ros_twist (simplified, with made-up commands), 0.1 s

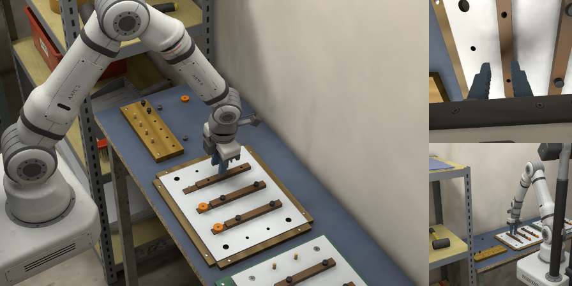R 505 -100 57, 1 13 -99, -8 -99 -13, 26. Base. Camera -238 -1203 1344, 41 62 -67, 84 -55 0

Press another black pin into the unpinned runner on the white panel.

twist: {linear: {x: -0.028, y: 0.233, z: 0.036}, angular: {x: -0.09, y: 0.03, z: -0.02}}
gripper: {position: 0.026}
cmd_vel: {linear: {x: 0.000, y: 0.000}, angular: {z: 0.00}}
